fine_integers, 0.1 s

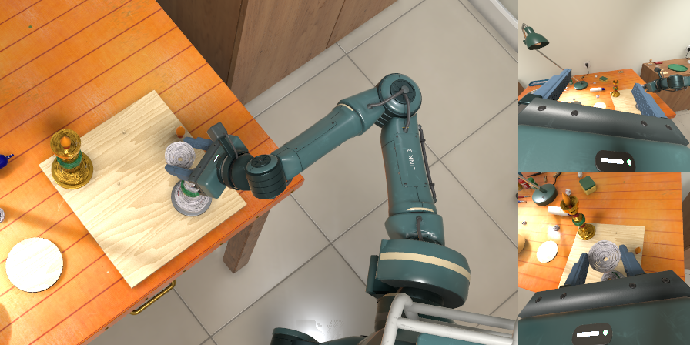R 492 -364 191, 74 -25 -62, -33 -94 0, 55. L 435 83 494, 66 -74 -7, -73 -62 -29, 110. Base. Camera 410 213 1687, -4 -36 -93, -97 -19 12
49216,-36438,19100,26721,-4534,12859,5491,43525,8327,49367,17367,-11124,18543,11000,0,0,0

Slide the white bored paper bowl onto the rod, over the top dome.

48871,-36219,19083,26665,-4722,12772,5046,43531,8328,49350,17369,-11124,18545,11000,-10,5,0
